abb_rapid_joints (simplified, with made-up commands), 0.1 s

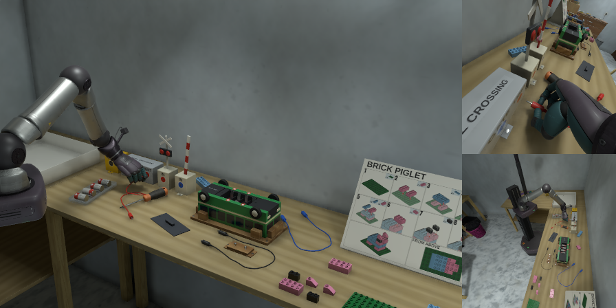R joints -40 66 15 79 -74 54 165, 531 363 30, 27 23 -94, 56 -83 -4, 2, tips 19 34 106, 19 57 108, 6 45 62, -10 44 56, -22 42 50. Torso joints 762. Base. Camera 80 -1593 943, 37 85 -37, 92 -40 0
MoveAbsJ [-40.1,66.0,14.8,79.0,-74.1,54.5,164.8], v10, fine, tool0;
g_MoveTo 1.5;
Set_thumb [19.0,34.3,106.2];
Set_index [18.5,56.5,108.2];
Set_middle [6.3,45.1,62.4];
Set_ring [-10.1,43.8,55.9];
Set_little [-22.0,42.1,50.4];
Set_torso [761.9];
Set_base [0.0,0.0,0.0];

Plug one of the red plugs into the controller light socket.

MoveAbsJ [-38.2,67.1,16.6,75.4,-71.8,55.5,155.5], v150, fine, tool0;
g_MoveTo 0.0;
Set_thumb [20.1,45.8,100.3];
Set_index [21.3,44.8,100.7];
Set_middle [6.3,45.2,61.9];
Set_ring [-10.2,43.9,55.9];
Set_little [-21.3,41.3,51.1];
Set_base [0.0,-0.1,0.0];
